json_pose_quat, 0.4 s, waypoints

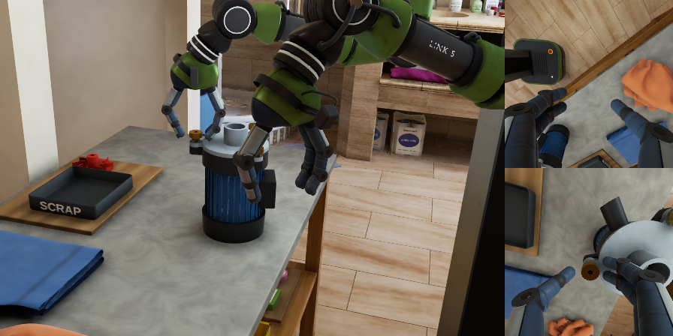R 474 -365 217, 0 0 -100, -88 47 0, 39, tips 0 -29 145, 12 28 146, -12 27 147. L 556 46 280, 0 0 -100, 100 -2 0, 63, tips 0 41 145, 12 -40 147, -12 -40 147. Base. Camera 961 603 588, -50 -78 -38, -85 53 4
{"right": {"position": [0.474, -0.365, 0.217], "rotation": [0.000, -0.514, 0.858, 0.000], "gripper": 0.039, "thumb": [0.000, -0.029, 0.145], "index": [0.012, 0.028, 0.146], "middle": [-0.012, 0.027, 0.147]}, "left": {"position": [0.556, 0.046, 0.280], "rotation": [0.002, -0.715, -0.699, 0.001], "gripper": 0.063, "thumb": [0.000, 0.041, 0.145], "index": [0.012, -0.040, 0.147], "middle": [-0.012, -0.040, 0.147]}, "base": [0.000, 0.000, 0.000]}

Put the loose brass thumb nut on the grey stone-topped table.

{"right": {"position": [0.472, -0.366, 0.217], "rotation": [-0.001, -0.167, 0.986, 0.000], "thumb": [0.000, -0.028, 0.145]}, "left": {"position": [0.556, 0.047, 0.280], "gripper": 0.064}}
